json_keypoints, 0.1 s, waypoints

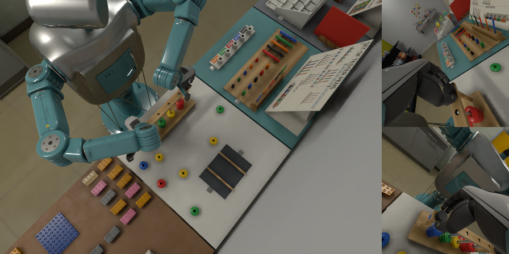R 448 -145 1000, -1 1 -100, -99 17 1, 32, tips 15 23 124, 21 70 125, 4 70 125. L 450 140 1000, 0 0 -100, 18 -98 0, 32, tips 15 -23 125, 21 -70 125, 4 -70 125. Base. Camera 772 -205 1882, -20 23 -95, 75 67 1
{"right": {"points": [449.2, -145.2, 1119.7, 473.7, -149.0, 999.5, 422.5, -140.1, 1000.0], "thumb": [15.2, 23.3, 124.3], "index": [20.9, 70.2, 125.5], "middle": [4.1, 70.4, 125.1]}, "left": {"points": [449.6, 140.2, 1120.2, 454.7, 114.4, 1000.2, 445.1, 165.9, 1000.2], "thumb": [14.8, -22.8, 124.7], "index": [21.1, -70.3, 125.3], "middle": [4.4, -70.2, 125.4]}, "base": [0.0, 0.0, 0.000]}

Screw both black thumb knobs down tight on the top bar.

{"right": {"points": [449.5, -145.4, 1119.5, 474.9, -149.9, 999.4, 423.0, -140.6, 999.7], "thumb": [15.1, 22.5, 124.0], "index": [20.9, 70.1, 125.5], "middle": [4.2, 70.5, 125.1]}, "left": {"points": [449.5, 140.4, 1120.1, 454.5, 114.2, 1000.1, 445.2, 166.5, 1000.1], "thumb": [14.9, -22.5, 124.7], "index": [20.6, -70.2, 125.4], "middle": [4.4, -69.8, 125.4]}, "base": [0.2, 0.1, 0.000]}
